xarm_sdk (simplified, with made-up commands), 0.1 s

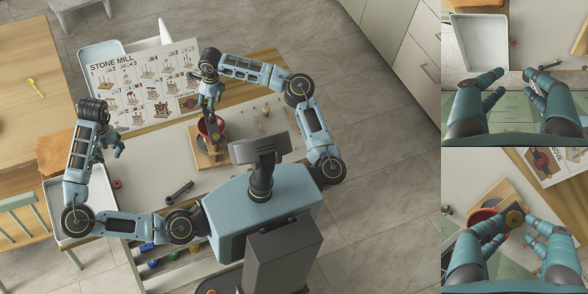R 548 -42 193, 0 0 -100, 71 -70 0, 32, tips 19 -24 131, 19 24 131, -19 23 130, -19 -24 131. L 403 360 300, 0 -1 -100, 0 -100 1, 31, tips 19 23 131, 19 -24 131, -19 -24 131, -19 24 131. Base. Camera -532 362 1649, 51 -21 -83, -37 -93 1
right.set_servo_cartesian([548.0, -42.4, 193.3, -179.9, -0.1, 45.3])
right.set_gripper_position(244)
right.move_thumb(18.5, -24.4, 130.9)
right.move_index(18.6, 23.9, 130.6)
right.move_middle(-18.6, 23.3, 130.4)
right.move_ring(-18.6, -23.8, 130.7)
left.set_servo_cartesian([402.8, 360.0, 299.9, 179.5, 0.0, 0.1])
left.set_gripper_position(236)
left.move_thumb(18.9, 23.3, 131.3)
left.move_index(18.6, -23.9, 131.2)
left.move_middle(-18.6, -23.6, 130.7)
left.move_ring(-18.6, 23.7, 130.7)
base.move(0.0, 0.0, 0.0)

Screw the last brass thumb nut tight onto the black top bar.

right.set_servo_cartesian([557.4, -47.9, 193.8, -179.9, -0.1, 80.3])
right.set_gripper_position(246)
right.move_index(18.6, 24.0, 130.5)
right.move_middle(-18.6, 23.1, 130.5)
right.move_ring(-18.6, -23.3, 130.8)
left.set_servo_cartesian([402.8, 360.1, 299.8, 179.5, 0.0, 0.1])
left.set_gripper_position(240)
left.move_thumb(18.9, 23.5, 131.3)
left.move_index(18.6, -24.3, 131.3)
left.move_middle(-18.6, -23.9, 130.8)
left.move_ring(-18.6, 24.1, 130.8)
